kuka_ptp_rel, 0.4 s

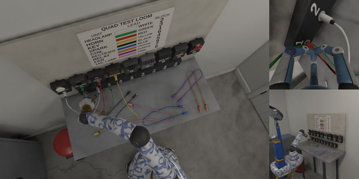R joints -13 47 36 80 -79 47 -95, 674 314 63, 68 -1 -73, -73 0 -68, 0, tips 0 -5 130, 8 5 134, -9 4 134. Torso joints 477. Base. Camera 258 120 1225, 30 -10 -95, -31 -95 0

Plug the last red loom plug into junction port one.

PTP_REL {A1 -0.09, A2 0.76, A3 0.03, A4 -1.47, A5 0.41, A6 0.18, A7 -1.14}
GRIP(13.6)
